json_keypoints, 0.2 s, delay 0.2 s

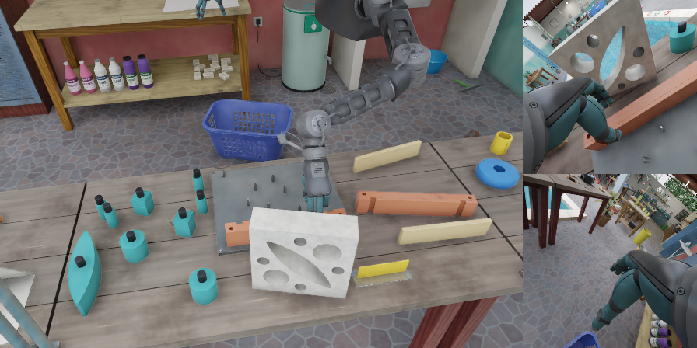R 389 -514 1063, 0 0 -100, 100 0 0, 96, tips 15 -12 123, 21 106 124, 4 106 125, -13 107 122. L 580 680 955, 2 0 -100, -34 -94 -1, 57, tips 15 -11 124, 24 -83 126, 6 -83 125, -10 -40 66. Base. Camera 1010 1282 1721, -32 -68 -66, -90 44 -2
{"right": {"points": [389.5, -513.9, 1183.2, 331.4, -513.9, 1063.2, 447.4, -513.8, 1063.2], "thumb": [14.9, -12.0, 123.1], "index": [21.1, 105.6, 124.2], "middle": [3.9, 106.3, 125.3], "ring": [-12.6, 106.7, 121.6]}, "left": {"points": [578.4, 679.8, 1075.4, 567.6, 644.1, 955.1, 593.4, 716.5, 955.8], "thumb": [15.1, -11.1, 124.3], "index": [23.5, -82.8, 125.7], "middle": [6.4, -83.0, 125.1], "ring": [-10.0, -39.9, 66.0]}, "base": [0.0, 0.0, 0.000]}

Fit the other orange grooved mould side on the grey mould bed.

{"right": {"points": [389.5, -514.1, 1183.5, 331.5, -514.1, 1063.5, 447.5, -514.1, 1063.4]}, "left": {"points": [478.3, 702.0, 1075.8, 463.6, 666.1, 955.8, 494.2, 737.1, 955.7], "thumb": [15.1, -10.8, 124.3], "index": [23.5, -83.0, 125.7], "middle": [6.4, -83.2, 125.2], "ring": [-10.0, -39.8, 66.1]}, "base": [0.0, -0.1, 0.000]}
